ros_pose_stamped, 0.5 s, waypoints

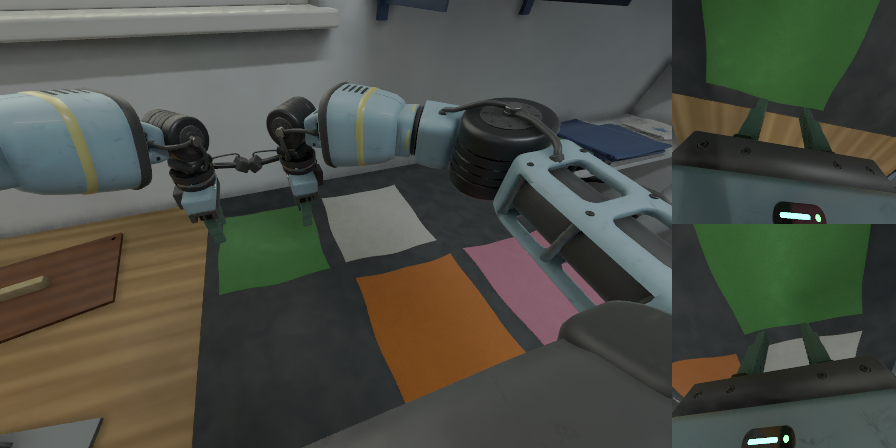R 608 -86 99, -2 0 -100, 100 -1 -2, 45. L 613 101 101, -1 1 -100, -100 0 1, 46. Base. Head -18 45. Camera 187 -25 483, 67 -22 -71, -31 -95 0
right_pose: {position: {x: 0.6084, y: -0.0857, z: 0.0988}, orientation: {x: -0.711, y: -0.703, z: 0.006, w: 0.006}}
right_gripper: {position: 0.0455}
left_pose: {position: {x: 0.6132, y: 0.1012, z: 0.1012}, orientation: {x: -0.706, y: 0.709, z: 0.005, w: 0.000}}
left_gripper: {position: 0.0458}
base: {forward: 0.0000, left: 0.0000, turn_left: 0.000}
head: {pan: -0.315, tilt: 0.788}

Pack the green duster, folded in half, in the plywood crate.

right_pose: {position: {x: 0.6277, y: -0.0835, z: 0.0491}, orientation: {x: -0.711, y: -0.703, z: 0.003, w: 0.004}}
left_pose: {position: {x: 0.6336, y: 0.1034, z: 0.0510}, orientation: {x: -0.702, y: 0.712, z: 0.005, w: 0.001}}
base: {forward: 0.0000, left: -0.0001, turn_left: 0.000}
